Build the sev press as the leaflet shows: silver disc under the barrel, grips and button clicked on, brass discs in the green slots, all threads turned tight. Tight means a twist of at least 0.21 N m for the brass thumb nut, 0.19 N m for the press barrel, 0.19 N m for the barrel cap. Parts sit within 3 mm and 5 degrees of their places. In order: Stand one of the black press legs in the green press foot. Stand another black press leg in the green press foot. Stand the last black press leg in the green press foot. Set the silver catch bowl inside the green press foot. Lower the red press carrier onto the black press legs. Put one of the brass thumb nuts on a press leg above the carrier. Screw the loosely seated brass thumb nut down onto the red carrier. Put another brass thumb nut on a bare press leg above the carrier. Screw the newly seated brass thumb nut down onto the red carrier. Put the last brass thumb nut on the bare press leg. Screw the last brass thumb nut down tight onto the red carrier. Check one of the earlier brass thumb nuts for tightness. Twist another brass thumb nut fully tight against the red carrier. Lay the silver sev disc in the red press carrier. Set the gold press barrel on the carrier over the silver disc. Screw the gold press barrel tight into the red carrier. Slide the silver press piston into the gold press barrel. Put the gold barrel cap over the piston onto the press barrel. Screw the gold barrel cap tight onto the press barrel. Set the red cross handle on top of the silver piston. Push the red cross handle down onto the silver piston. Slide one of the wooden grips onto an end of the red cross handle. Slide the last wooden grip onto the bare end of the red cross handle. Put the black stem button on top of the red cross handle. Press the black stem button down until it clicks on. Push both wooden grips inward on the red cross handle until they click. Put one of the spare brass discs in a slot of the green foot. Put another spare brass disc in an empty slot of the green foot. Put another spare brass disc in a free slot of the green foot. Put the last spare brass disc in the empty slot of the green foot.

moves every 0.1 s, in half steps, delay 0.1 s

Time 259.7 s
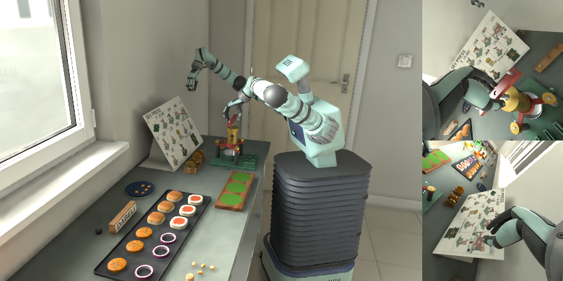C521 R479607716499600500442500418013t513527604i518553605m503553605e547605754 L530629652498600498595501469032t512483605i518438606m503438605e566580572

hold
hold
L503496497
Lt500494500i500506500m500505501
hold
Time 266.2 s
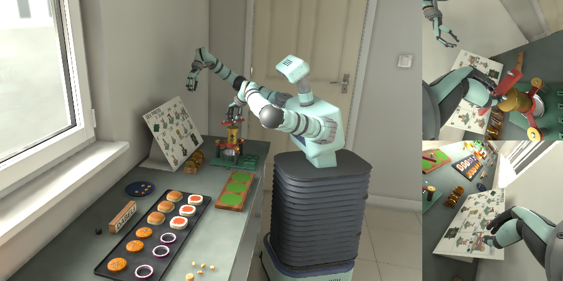C521 R479607716499600500442500418013t513527604i518553605m503553605e547605754 L531631653491600499555504417015t511474605i517448606m503447606e562597562

L503502497500502500500
hold
L501502499
hold
hold
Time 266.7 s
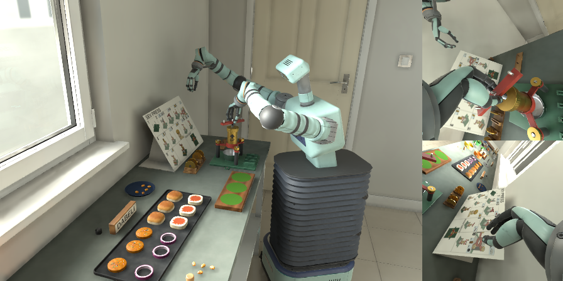C521 R479607716499600500442500418013t513527604i518553605m503553605e547605754 L531632652491600499554504416014t512474605i517448606m503447605e561598561

L501496499500494500500
L501496499500486500500
L501498499500478500500
L503498500500470500500
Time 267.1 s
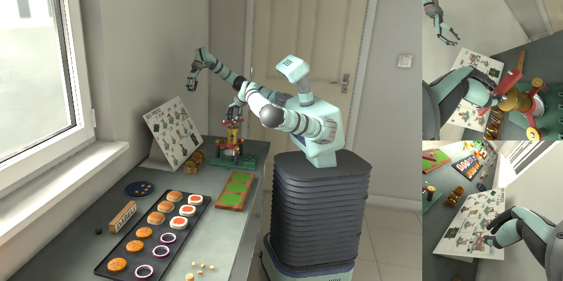C521 R479607716500600500442500418013t513527604i518553605m503553605e547605754 L530631652492600498562504422015t512474605i517448606m503447606e562595562

L503498500501466501500
L503498500501464501500
L503498497500464500500
L501498499500464500500
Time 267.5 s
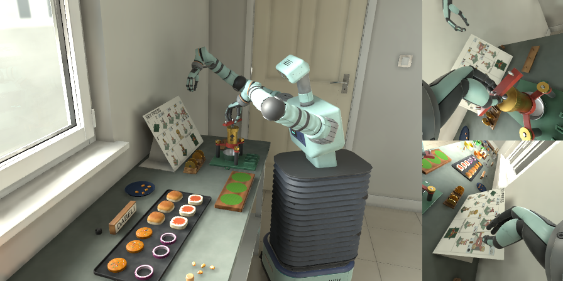C521 R479607716499600500442500418013t513527604i518553605m503553605e547605754 L530631652492600496581504441014t512474605i517448606m503447606e563588566

L501498499500464500500
L501498499500464500500
L501498499500466500500
L501498499500468500500
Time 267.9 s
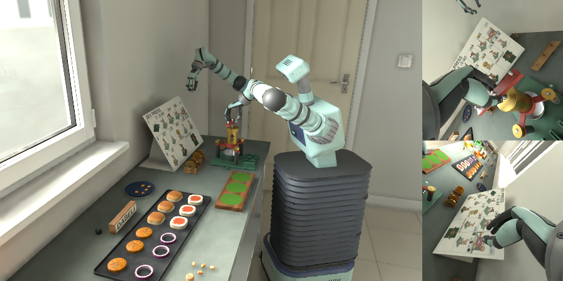C521 R479607716499600500442500418013t513527604i518553605m503553605e547605754 L530631653493600495593504465015t512474605i517448606m504447606e565581572

L503498500500472500500
L503498500500478500500
L503498497500486500500
hold
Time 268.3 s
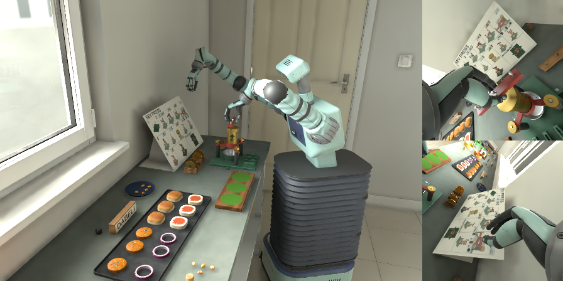C521 R479607716499600500442500418013t513527604i518553605m503553605e547605754 L530631653495600494598504480015t512474605i517448606m504447606e566577577

hold
hold
L501498499500488500500
L501498499500478500500
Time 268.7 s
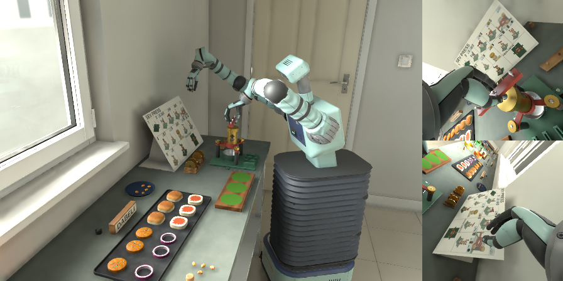C521 R479607716499600500442500418013t513527604i518553605m503553605e547605754 L530631652495600493598504482014t512474605i517448606m504447606e567577577

L503498500500474500500
L503498500500474500500
L501498499500484500500
hold
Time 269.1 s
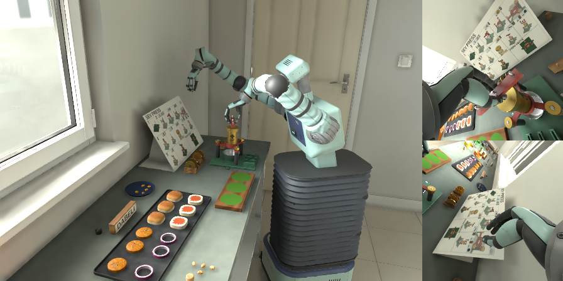C521 R479607716499600500442500418013t513527604i518553605m503553605e547605754 L530631653496600492600504501014t512474605i517448606m504447606e568572583

L503498497500512500500
L503498497500526500500
L503498497500530500500
L503498497500528500500
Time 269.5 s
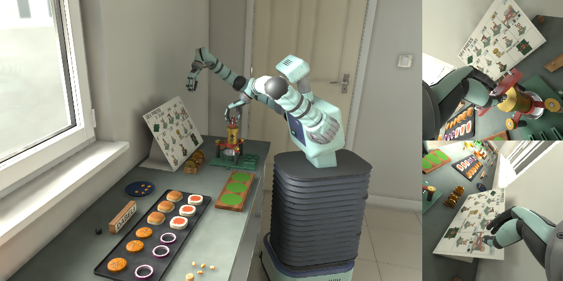C521 R479607716499600500442500418013t513527604i518553605m503553605e547605754 L530631653495600493599504489014t512474605i517448606m504447605e568574581

L504498498500520500500
L503498500501512501500
hold
L503498497500502500500
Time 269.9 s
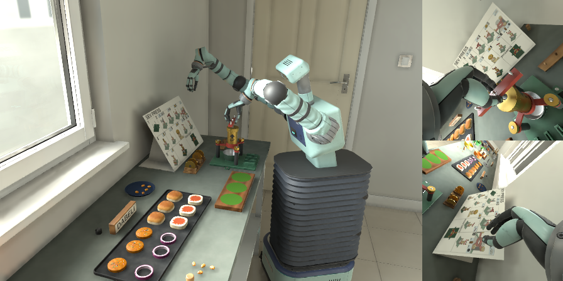C521 R479607716499600500442500418013t513527604i518553605m503553605e547605754 L530631653494600494597504476015t512474605i517448606m503447605e566578576

hold
hold
Lt502483494i500511496m500505498
Lt501494499i500504499m500502500
Lt500501500i500499500m500499500
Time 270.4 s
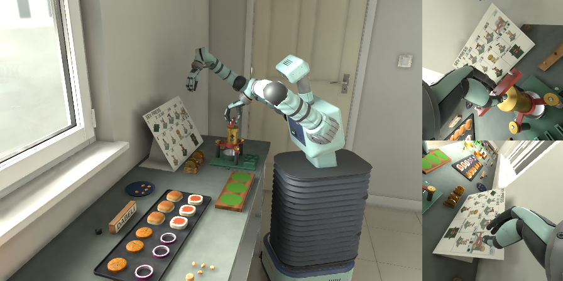C521 R479607716499600500442500418013t513527604i518553605m503553605e547605754 L530631652494600493597504476015t512475605i517447606m503447606e566578576

Lt500501500i500499500m500499500
L503498500t500501500i500498500m500498500
Lt500502500i500498500m500497500
Lt500505500i500494500m500495500
Lt500506499m500495499
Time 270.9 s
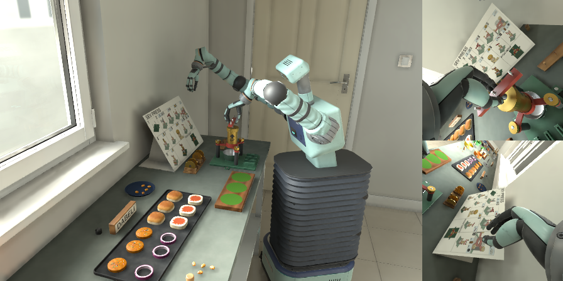C521 R479607716499600500442500418013t513527604i518553605m503553605e547605754 L530632653494600493597504476020t512477605i517445606m503444606e566578576

Lt501504499
Lt501501500i501499500
hold
hold
R498502514500506500500t500494500i499506500m500506500 L503478497
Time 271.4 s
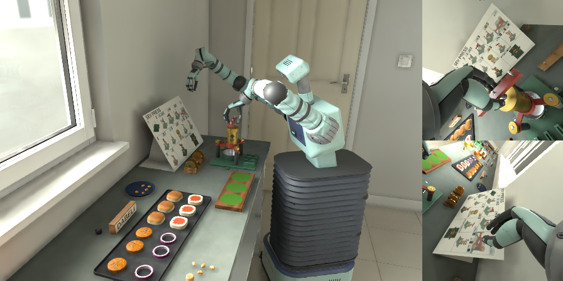C521 R479607716499600500442500418013t513527604i518553605m503553605e547605754 L530632653494600493597504476030t513482605i518440606m503440605e566578576

R488508533500514500500t500488500i499511500m500511500 L501460496
R480516553500524500500i500510500 L501452487500502500500
R474522569500530500500 L498452473500504500500
R471526572500532500500 L493464449501508499500
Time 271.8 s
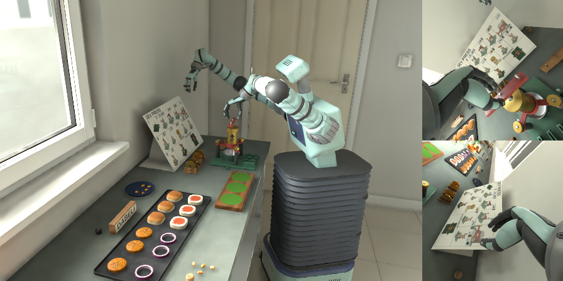C521 R475610725500600499432500427033t513516604i518563606m503562605e549607757 L530624651494600494597504475029t513482605i518440606m503439605e569575573

R472530564501530501500 L488478425503512497500
R479550549501522501500 L483484407503514497500
R487570534501516501500 L483484401503516497500
R494586524501510501500 L483484401503516497500
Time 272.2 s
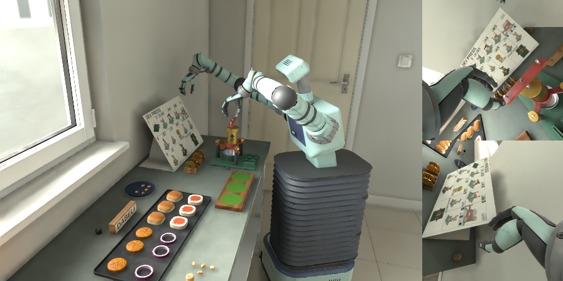C521 R469620738500600500419500441036t513515604i518564606m503563605e551612762 L526619634496600496594503466029t513482605i518440606m503439605e575582554

R498596517500508500500 L482484403500516497500
R498598514500506500500 L482484403500516497500
R497598511500504500500 L483484401503516497500
R497598511500506500500 L482484400503516497500
